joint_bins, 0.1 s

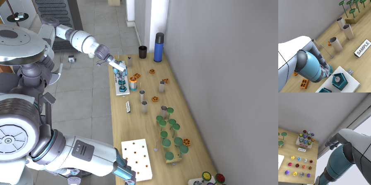R joints 120 90 -43 121 -87 113 -137, 407 -499 1447, 0 0 -100, 96 -27 0, 119, tips 21 -14 152, 30 130 154, 6 130 155. L joints 125 99 -122 135 55 -38 30, 503 381 979, 12 -4 -99, -93 34 -12, 0, tips 21 -46 153, 25 -65 155, 9 -55 84. Torso joints 499. Base. Camera 473 -688 1931, 10 68 -72, 99 -15 0

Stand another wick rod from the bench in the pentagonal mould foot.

128 128 128 128 128 128 128 255 128 128 128 128 128 128 128 128 128 128 127 128 128 129 128 128 0 128 128 128 128 128 128 128 128 128 128 128 128 128
